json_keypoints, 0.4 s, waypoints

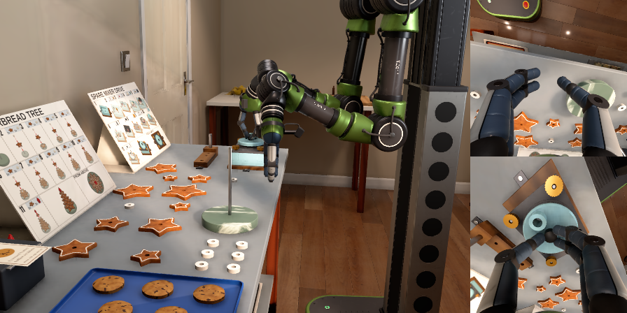R 468 -122 955, 0 0 -100, -80 60 0, 12, tips 0 -14 146, 12 15 146, -12 15 147. L 404 325 942, 0 0 -100, 1 100 0, 27, tips 0 22 146, 12 -21 146, -12 -21 146. Base. Camera 445 1555 1302, 4 -97 -25, -100 -5 1
{"right": {"points": [467.9, -122.5, 1075.2, 480.9, -131.8, 955.2, 455.4, -112.8, 955.2], "thumb": [0.0, -14.0, 145.7], "index": [11.5, 15.0, 146.1], "middle": [-11.5, 14.8, 146.7]}, "left": {"points": [404.4, 324.3, 1062.1, 404.4, 347.9, 942.1, 403.9, 301.2, 942.0], "thumb": [0.0, 22.5, 145.7], "index": [11.5, -21.3, 146.5], "middle": [-11.5, -21.4, 146.2]}, "base": [0.0, 0.0, 0.000]}

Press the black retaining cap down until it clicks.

{"right": {"points": [468.1, -122.6, 1078.4, 481.8, -132.4, 958.4, 454.0, -112.2, 958.5], "thumb": [0.0, -16.0, 145.7], "index": [11.5, 16.9, 146.1], "middle": [-11.5, 16.9, 146.9]}, "left": {"points": [404.1, 324.6, 1062.4, 404.2, 348.4, 942.5, 403.6, 301.3, 942.4], "thumb": [0.0, 23.5, 146.0], "index": [11.5, -21.5, 146.7], "middle": [-11.5, -21.1, 146.4]}, "base": [-0.2, -0.3, 0.000]}
